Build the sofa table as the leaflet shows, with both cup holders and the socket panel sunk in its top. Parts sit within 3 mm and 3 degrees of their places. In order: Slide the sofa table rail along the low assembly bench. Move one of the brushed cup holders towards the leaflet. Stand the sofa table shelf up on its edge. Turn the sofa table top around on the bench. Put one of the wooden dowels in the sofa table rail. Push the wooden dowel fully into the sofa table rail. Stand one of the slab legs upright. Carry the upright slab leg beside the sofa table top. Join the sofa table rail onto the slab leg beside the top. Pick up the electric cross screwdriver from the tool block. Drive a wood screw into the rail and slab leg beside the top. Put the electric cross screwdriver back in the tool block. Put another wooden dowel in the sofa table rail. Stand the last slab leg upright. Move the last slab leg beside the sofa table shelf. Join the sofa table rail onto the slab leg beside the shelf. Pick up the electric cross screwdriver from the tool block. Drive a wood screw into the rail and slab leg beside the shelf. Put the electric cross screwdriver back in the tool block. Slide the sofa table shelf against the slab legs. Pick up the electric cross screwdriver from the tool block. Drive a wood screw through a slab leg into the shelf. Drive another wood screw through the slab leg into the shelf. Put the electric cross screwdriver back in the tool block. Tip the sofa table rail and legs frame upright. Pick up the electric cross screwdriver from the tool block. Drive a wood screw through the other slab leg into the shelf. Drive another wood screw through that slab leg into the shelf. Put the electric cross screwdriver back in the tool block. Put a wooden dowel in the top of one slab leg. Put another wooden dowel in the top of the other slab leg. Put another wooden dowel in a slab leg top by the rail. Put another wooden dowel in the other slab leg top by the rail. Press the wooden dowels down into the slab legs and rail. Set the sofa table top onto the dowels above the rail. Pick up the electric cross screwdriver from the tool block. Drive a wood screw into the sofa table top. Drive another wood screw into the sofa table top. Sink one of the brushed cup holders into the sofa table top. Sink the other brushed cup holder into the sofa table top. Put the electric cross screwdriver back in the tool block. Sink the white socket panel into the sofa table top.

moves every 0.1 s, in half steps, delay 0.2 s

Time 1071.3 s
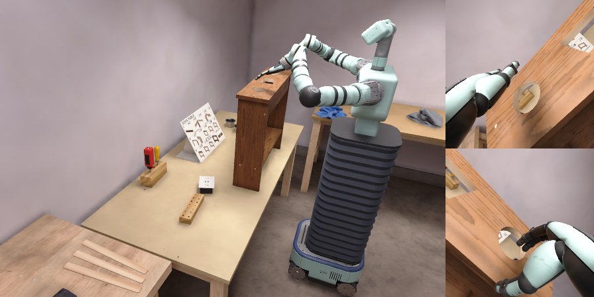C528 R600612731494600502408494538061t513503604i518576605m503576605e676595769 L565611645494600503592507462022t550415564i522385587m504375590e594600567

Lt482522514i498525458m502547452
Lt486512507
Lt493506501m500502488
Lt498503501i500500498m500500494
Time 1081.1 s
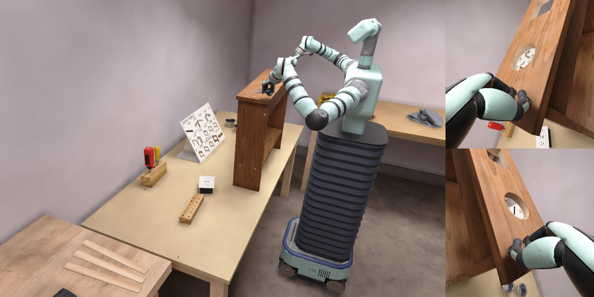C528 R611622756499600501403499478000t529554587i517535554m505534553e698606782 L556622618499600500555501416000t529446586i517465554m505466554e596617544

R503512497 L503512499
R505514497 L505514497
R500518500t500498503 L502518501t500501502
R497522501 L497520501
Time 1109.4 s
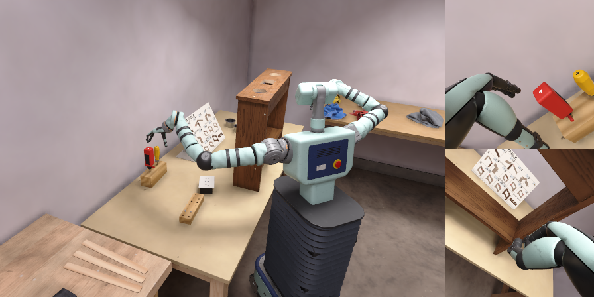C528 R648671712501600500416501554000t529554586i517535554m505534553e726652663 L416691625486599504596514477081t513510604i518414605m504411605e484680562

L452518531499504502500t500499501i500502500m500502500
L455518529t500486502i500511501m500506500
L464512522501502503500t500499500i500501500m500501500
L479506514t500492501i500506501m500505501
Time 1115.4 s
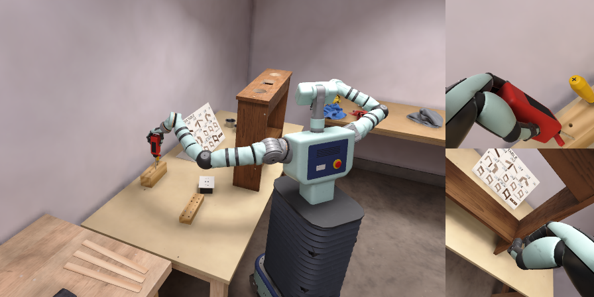C528 R648671712501600500416501554000t529554586i517535554m505534553e726652663 L413694630484599503594516471037t513486605i517437605m503437605e484681567

hold
Lt500471492i501512498m501511497
hold
hold
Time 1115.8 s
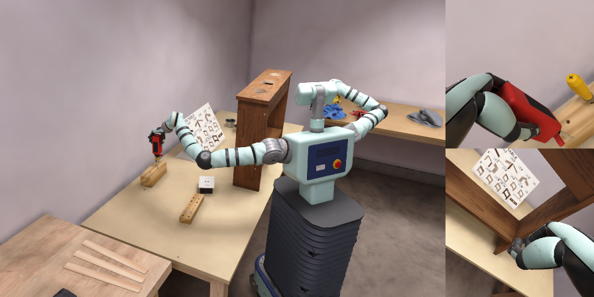C528 R648672712501600500416501554000t529554586i517535554m505534553e726652663 L415694630485599503595515471037t513486605i517437605m503437605e484680565

L503494497
L503494497
hold
hold
R503494497 L503492497
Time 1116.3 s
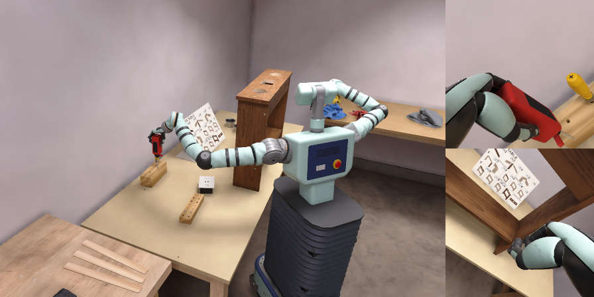C528 R648672712501600500416501554000t529554586i517535554m505534553e726652663 L415694629485599503595515471037t512486605i518437605m504437605e484680564

R505486497e497492501 L503484497e501490503
R505478497e498482499 L505472497e501480503
R504468495e497478501 L506462496502500501500e503472503
R504460495e497474503 L504456495e504466506
R505454497502500501500e495470503 L503448497e505460510
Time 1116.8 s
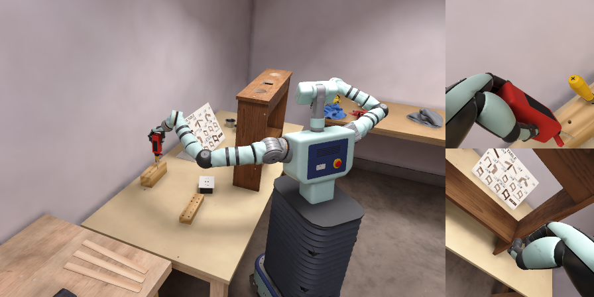C528 R648669712501600500416501554000t529554586i517535554m505534553e726649662 L415691629485599503595515471037t512486605i518437605m504437605e484678564

R505454497e494470504 L505450497e505460510
R503456499e495468503 L504452499t503471492e506460508
R503462499e496468501 L503460499e506464508
R503464499e496470501 L503462499e506466508
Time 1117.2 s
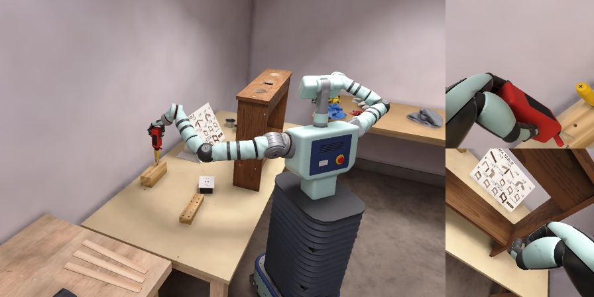C528 R648659711501600501416500554000t529554586i517535554m505534553e725642662 L415681629485599503595515471037t512486605i518437605m504437605e485669565

R503464499e496470501 L503458499e506464506
R503466499e496470501 L504460499e506464506
R504462499e496468501 L504458499e506462508
R504460499e496466501 L503456497e506462508
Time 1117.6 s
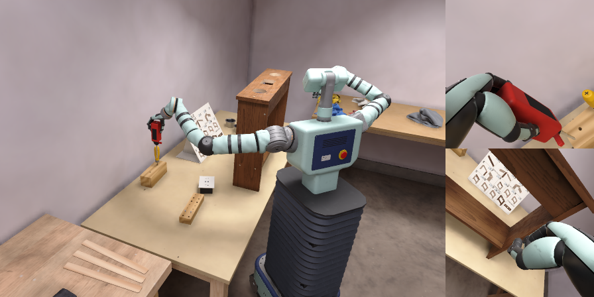C528 R648651711501600501416500554000t529554586i517535554m505534553e724634662 L415673629485599503595515471037t513486605i518437605m504437605e486661566

R503458499e496464501 L503454499e506462508
R503464499e496468501 L503460499e506464508
R503466499e496468499 L503462499e506464506
R503462499e496466499 L504458499e504462506
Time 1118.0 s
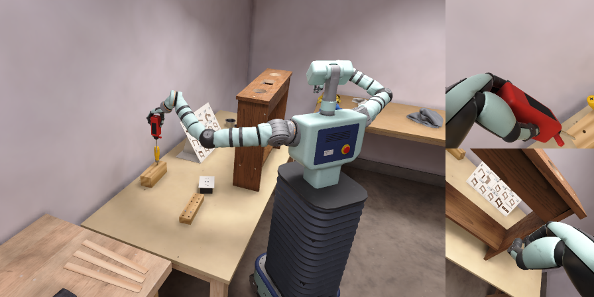C528 R648643712501600501416500554000t529554586i517535554m505534553e724626661 L415666629485599503595515471037t513486605i518437605m504437605e488653567

R503466497e496470501 L504462499e504466506
R503466497e496472501 L505462497e504468508
R504466499e496470501 L503462497e504466506
R504466499e496468499 L503464499e504464506
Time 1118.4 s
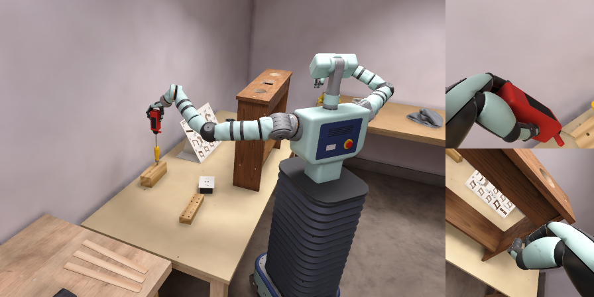C528 R648636712501600501416500554000t529554586i517535554m505534553e723619661 L415658629485599503595515471037t513486605i518437605m504437605e489645568

R503466499e496466501 L504462499e506464508
R503460499e496462501 L504454499e506460508
R503458499e496460501 L503452499e504458508
R503464499e496466501 L503460499e504464508
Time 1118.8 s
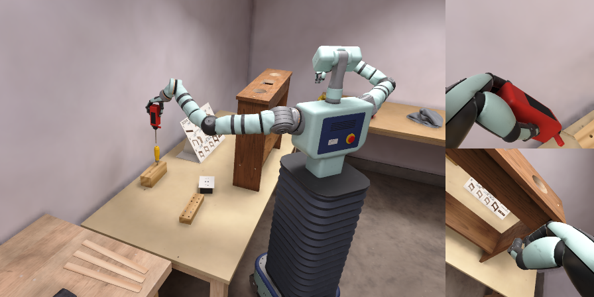C528 R648628712501600501416500554000t529554586i517535554m505534553e723612661 L415650629485599503595515471037t513486605i518437605m504437605e490637568

R504466499e496468501 L504464499e504466508
R504462499e497464501 L504460499e504462506
R503458499e496458501 L503456497e504458508
R503456499e496456501 L503454497e504458508
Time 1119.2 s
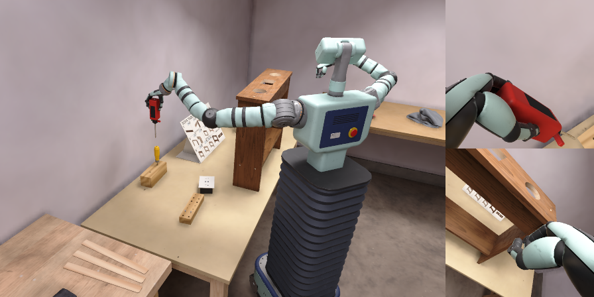C528 R648619712501600501416500554000t529554586i517535554m505534553e723603660 L415642629485599503595515471037t513486605i518437605m504437605e490629569

R503462497498500499500e497460501 L504458499e504460508
R503470497e500464500 L504466499e504464508
R503478499e500474500 L503474497e503476505
R503486499e500486500 L503482497497500501500e502488507
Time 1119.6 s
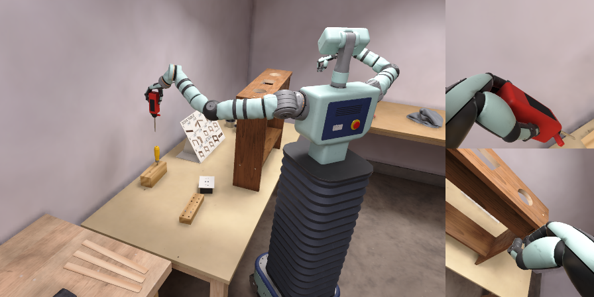C528 R648611712501600500416501554000t529554586i517535554m505534553e722594660 L415633629485599503595515471037t513486605i518437605m504437605e491620570

L504492499t503471491i499513497m500512496e501500509
R504496499
hold
hold
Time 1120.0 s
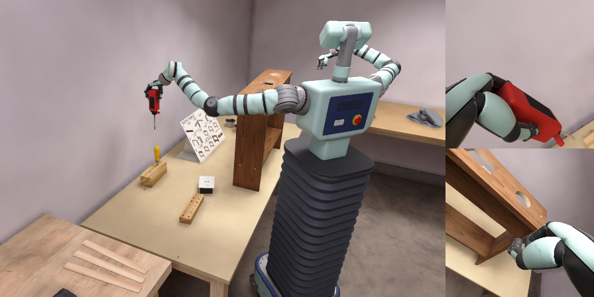C528 R648608712501600500416501554000t529554586i517535554m505534553e723590660 L415631629485599502594515471037t513486605i518437605m504437605e492617571

R503494497
B499500502
B497500510
B495501523
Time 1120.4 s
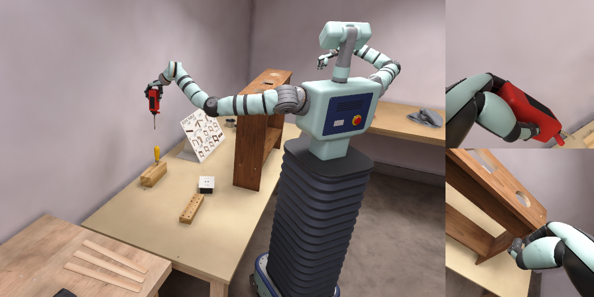C528 R648608712501600500416501554000t529554586i517535554m505534553e722590660 L415631629485599502594515471036t514486605i518437605m503437605e492617571

B492502536
B488502547
B485502557
B484502565
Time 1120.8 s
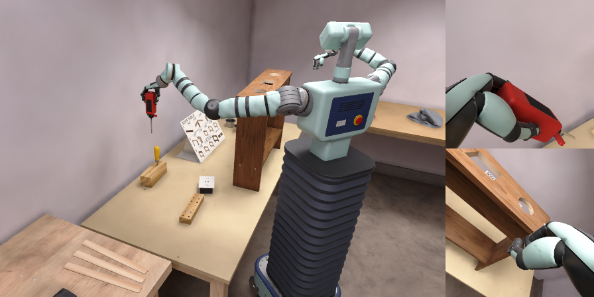C528 R639608712501600500412501548000t529554586i517535554m505534553e717590664 L412630614485599501596515477036t514486605i518437605m503437605e493617560

B483502570
B482502572
R505498504499500502500 B482502572
B482502570
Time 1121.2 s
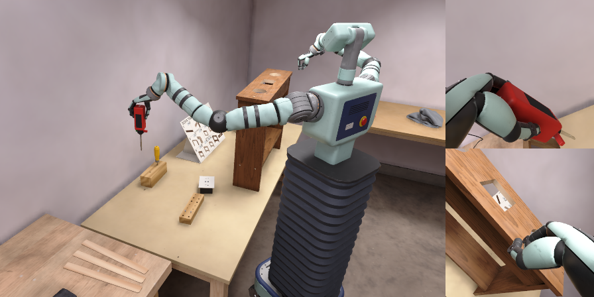C528 R614608705501600500405501530000t529554586i517535554m505534553e700590674 L410631564485599498599515497036t514486605i518437605m503437605e500617528

B484502565
Lt501472492 B486502557
B488502547
L503492503500500500500 B491501536
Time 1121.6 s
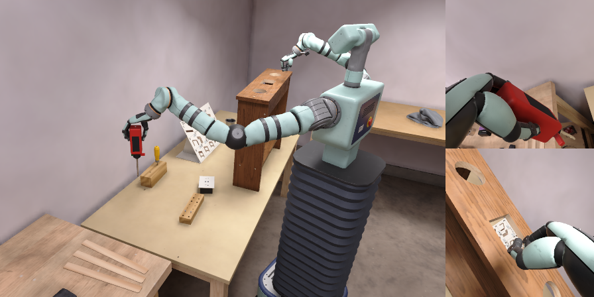C528 R588608693501600500400501508000t529554586i517535554m505534553e679590681 L420630512486599495597515518036t514486605i518437605m503437605e515617496

B494501523
B497501510
hold
hold
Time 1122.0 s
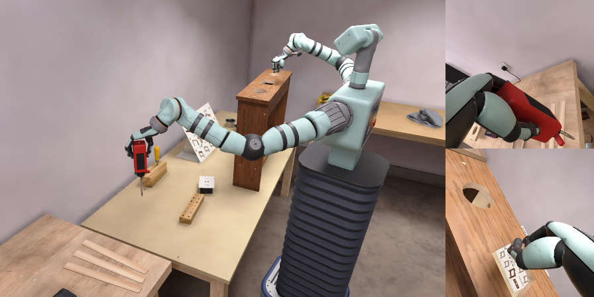C528 R576608684501600500400501497000t529554586i517535554m505534553e667590683 L430630484486599494595515529036t514486605i518437605m503437605e526617480

hold
Lt500471492i499512498
hold
hold
